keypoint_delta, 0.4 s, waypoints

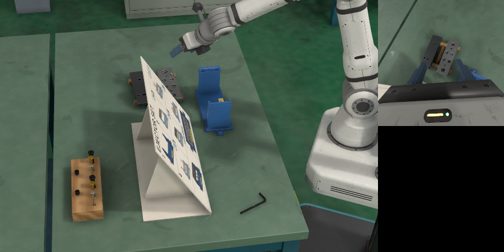R -7 1153 1685, -51 75 42, 76 17 63, 68. Base. Camera 2195, 1 66 75, 100 -1 0

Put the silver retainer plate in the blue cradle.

R421536529555531547587509494
